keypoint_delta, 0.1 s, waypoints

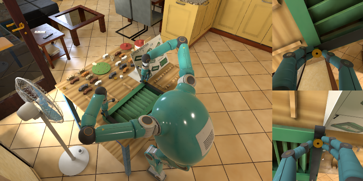R 72 1040 1057, -1 100 0, 51 1 86, 22, tips 0 -20 145, 12 18 146, -12 19 146. L -222 1040 717, 0 100 -1, 41 -1 -91, 22, tips 0 20 145, 12 -18 146, -12 -19 146. Base. Camera 1122, 0 74 67, 100 0 0

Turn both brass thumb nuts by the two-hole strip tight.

R501498499518501492481500512t500499500i500501500m500501500 L501498500517500509479500491t500501500i500499500m500498500 B500500500
